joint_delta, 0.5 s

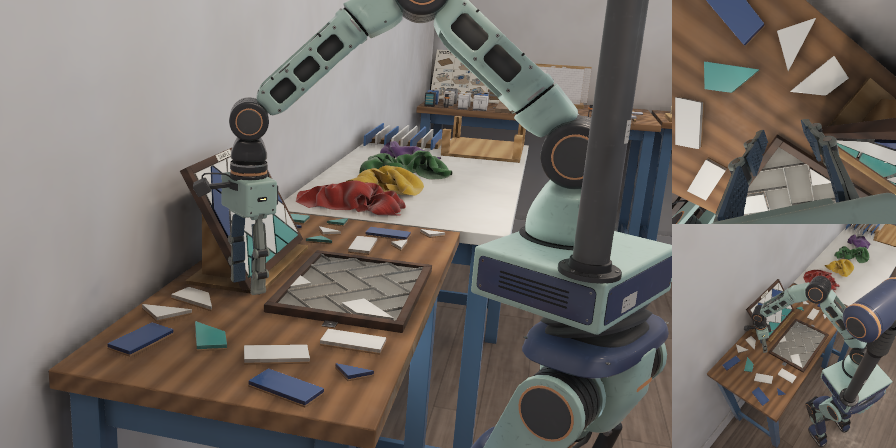R joints -26 43 17 93 -16 47 -29, 454 331 66, -1 0 -100, 98 -21 -1, 62. Torso joints 399. Base. Camera -536 1175 554, 65 -70 -29, -72 -69 4

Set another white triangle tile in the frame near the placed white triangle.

R372677412151581649840500 B500500500
